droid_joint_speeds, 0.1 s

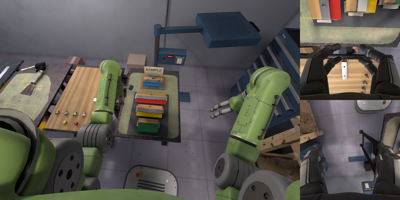R joints 18 -31 96 52 111 158 3, 434 -311 204, 0 0 -100, 0 100 0, 126, tips 18 -74 147, 18 74 147, -18 74 147, -18 -74 147. L joints 9 -17 79 38 44 -125 39, 500 259 93, 0 -1 -100, -100 -7 0, 43, tips 18 30 146, 18 -29 146, -18 -30 147, -18 30 146. Torso joints 750. Base. Camera 101 11 782, 52 9 -85, 17 -99 0

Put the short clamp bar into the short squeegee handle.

[0.00, 0.00, 0.07, -0.05, -0.05, 0.06, -0.06, 0.00, 0.000, 0.000, 0.000, 0.000, 0.000, 0.000, 0.000, 0.000, 0.000, 0.000, 0.000, 0.000, 0.49, 0.41, -0.32, -0.12, -0.03, 0.05, -0.52, 0.66, 0.000, 0.000, 0.000, 0.000, 0.000, 0.000, 0.000, 0.000, 0.000, 0.000, 0.000, 0.000, -0.017, 0.000, 0.000, 0.00]
